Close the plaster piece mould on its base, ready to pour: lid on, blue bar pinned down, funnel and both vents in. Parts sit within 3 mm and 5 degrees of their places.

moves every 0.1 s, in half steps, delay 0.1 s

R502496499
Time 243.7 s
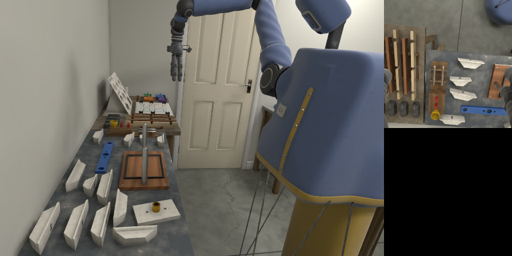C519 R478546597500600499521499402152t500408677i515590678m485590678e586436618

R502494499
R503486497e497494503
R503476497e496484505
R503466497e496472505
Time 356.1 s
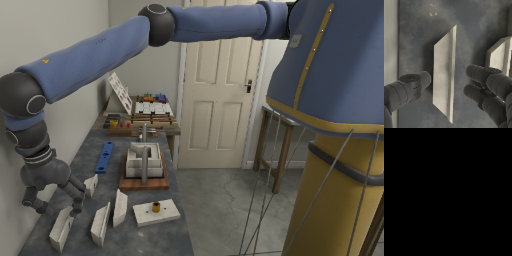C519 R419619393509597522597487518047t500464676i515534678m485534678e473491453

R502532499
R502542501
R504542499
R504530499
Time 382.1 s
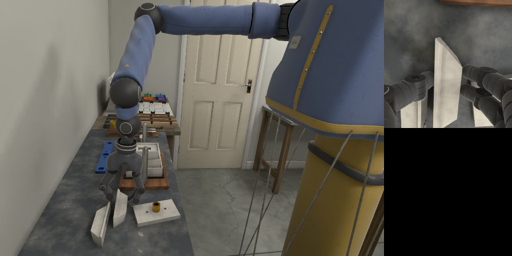C519 R453629424493600497598507520033t500472677i515527678m485527678e457483516

Rt500502500i500499500m500499500
Rt500511496i500493498m500492497
Rt500522492i500486496m500485495
Rt500528488i500480493m500479493
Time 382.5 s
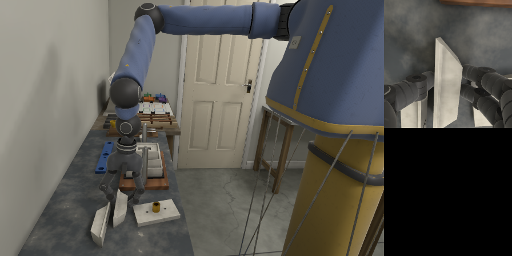C519 R453629424493600497598507520030t500473677i515526678m485526678e457483516

R502490499m500480493
R502480499i500479493m500479493e499484496
R499462502e498472506
R493440509
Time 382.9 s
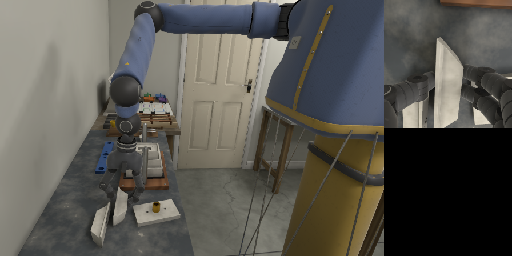C519 R453626424493600497598508520028t500475676i515526678m485526678e457479516

R480422526
R467414545
R459418565
R457426577e510444582
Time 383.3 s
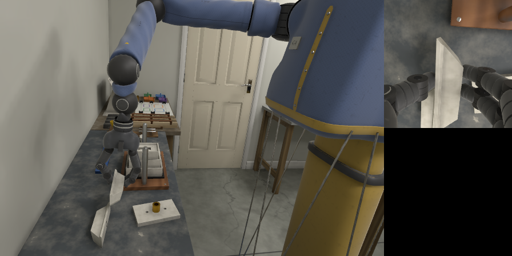C519 R447612431493600497598508520028t500475676i515526678m485526678e457471524

R460434589e514450583
R467440595e519454588
R477448602
R486452606
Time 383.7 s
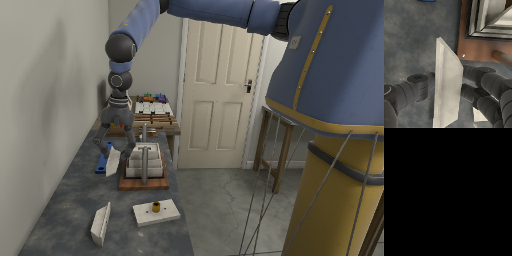C519 R439599450493600497598508520028t500475676i515526678m485526678e460459543

R498458608
R511462609e539474605
R523472608e542482601
R534480607e547492605
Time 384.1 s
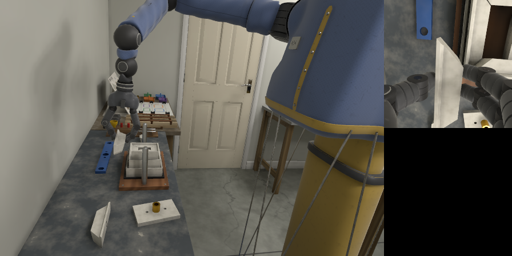C519 R439591474492600497598508520028t500475676i515526678m485526678e468453566

R541494597501502498500e548516603
R543508577e543540591
R535518552e529544560
R520520524502500501500
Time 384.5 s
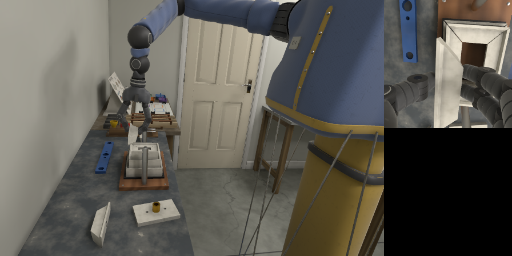C519 R447591493493600497598508519028t500475676i515526678m485526678e478455587

R509516507
hold
hold
R504496499
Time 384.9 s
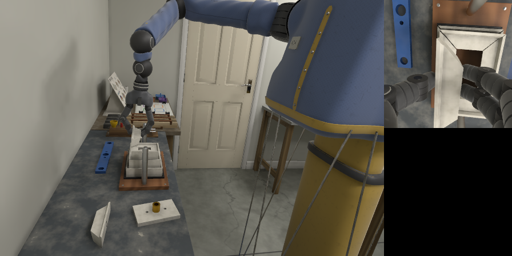C519 R448594495493600498598508519028t500475676i515526678m485526678e479459590

hold
hold
R499506498
R495518496
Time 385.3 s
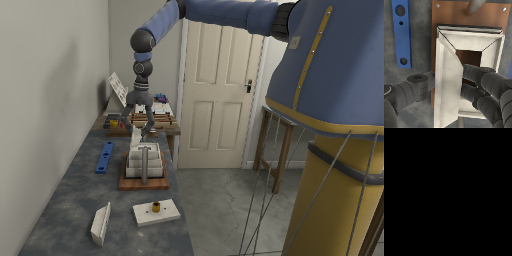C519 R449594495493600498598508519028t500475676i515526678m485526678e479459590

R497532497
R502542499
R506542500
R506532500
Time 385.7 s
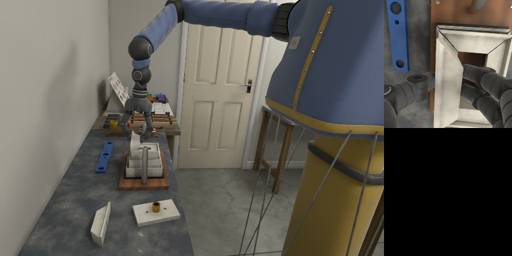C519 R448604495493600498598507519028t500475676i515526678m485526678e477465588

R504520499
R502512499e497508495
R502504499
hold
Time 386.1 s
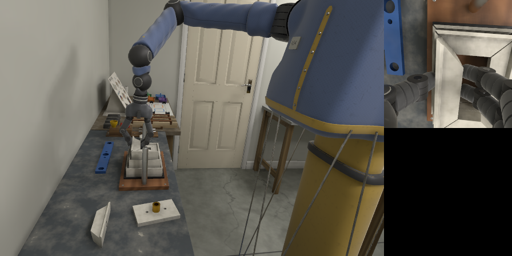C519 R448608495493600498598507519028t500475676i515526678m485526678e477467588

hold
hold
R502498499t500519493i500484495m500483495
Rt500507498i500494499m500494499
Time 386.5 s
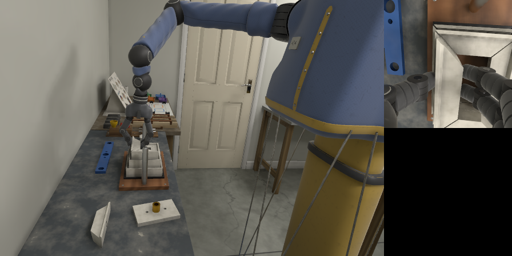C519 R448608495493600498598508519028t500475676i515526678m485526678e477466588

Rt500499500i500501500m500501500
Rt500498500i500502500m500502500
Rt500497500i500503500m500503500
Rt500497500i500504500m500504500
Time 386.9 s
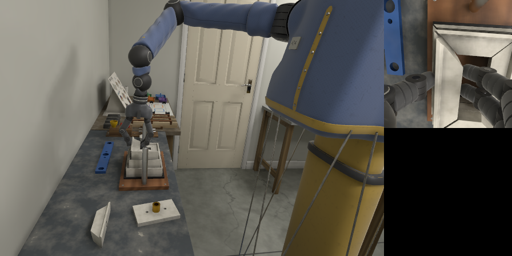C519 R448608495493600498598508519034t500472677i515528678m485528678e477467588

Rt500493500i500506500m500506500
hold
Ri500503500
hold
